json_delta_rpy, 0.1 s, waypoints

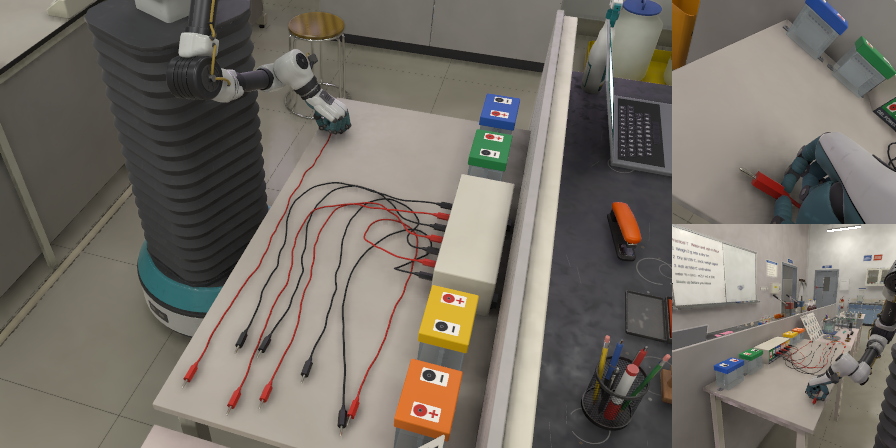R 162 -392 -5, 0 0 -100, 40 -92 0, 0, tips 17 36 106, 19 54 107, 7 44 65, -10 41 58, -21 40 52. Base. Camera -944 -1387 1019, 55 49 -67, 67 -75 0

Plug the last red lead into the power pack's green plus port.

{"arm": {"position": {"x": 0.0, "y": 0.0, "z": 6.0}, "rotation": {"roll": 0.0, "pitch": 0.1, "yaw": 0.0}, "grip": 0.01, "thumb": {"thumb_x": 0.4, "thumb_y": 4.0, "thumb_z": -2.0}, "index": {"index_x": 0.4, "index_y": -3.9, "index_z": -1.6}, "middle": {"middle_x": 0.0, "middle_y": 1.0, "middle_z": -2.3}, "ring": {"ring_x": -0.9, "ring_y": 1.2, "ring_z": -1.3}, "little": {"little_x": 0.4, "little_y": 0.3, "little_z": -0.4}}, "base": {"forward": 0.1, "left": 0.4, "turn_left": 0.0}}
